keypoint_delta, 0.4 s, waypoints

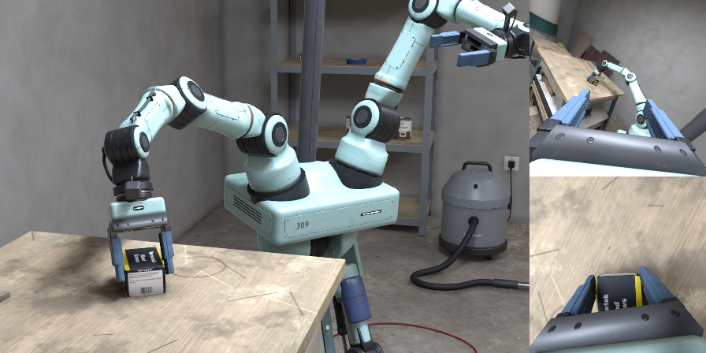R -212 492 1271, 16 92 -37, -93 1 -36, 75. L 407 159 1742, -91 7 -41, -41 -32 85, 94. Camera 535, 0 25 97, 100 1 0

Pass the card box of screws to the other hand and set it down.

R495481528514502500475500497 L499500496500500499500500500
